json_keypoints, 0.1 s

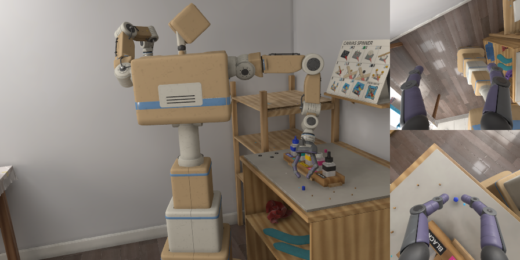R -149 -512 79, -52 19 -83, 46 88 -8, 24, tips 0 -21 146, 0 20 147. L 455 279 450, 0 0 -100, 0 -100 0, 126, tips 0 75 146, 0 -74 147. Base. Camera -1634 -292 679, 96 15 -24, 14 -99 -8
{"right": {"points": [-87.2, -535.3, 179.4, -159.7, -531.4, 81.3, -139.2, -492.5, 77.7], "thumb": [0.0, -20.6, 145.8], "index": [0.0, 20.1, 146.7]}, "left": {"points": [454.9, 279.2, 570.3, 454.6, 206.4, 450.1, 454.6, 352.5, 450.4], "thumb": [0.0, 74.6, 146.0], "index": [0.0, -74.0, 146.6]}, "base": [0.0, 0.0, 0.000]}

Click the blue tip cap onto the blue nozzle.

{"right": {"points": [-83.1, -535.3, 155.5, -157.2, -531.6, 58.6, -141.6, -490.3, 58.3], "thumb": [0.0, -20.7, 145.8], "index": [0.0, 19.5, 146.6]}, "left": {"points": [454.8, 279.3, 570.2, 454.6, 206.5, 450.1, 454.5, 352.6, 450.4]}}
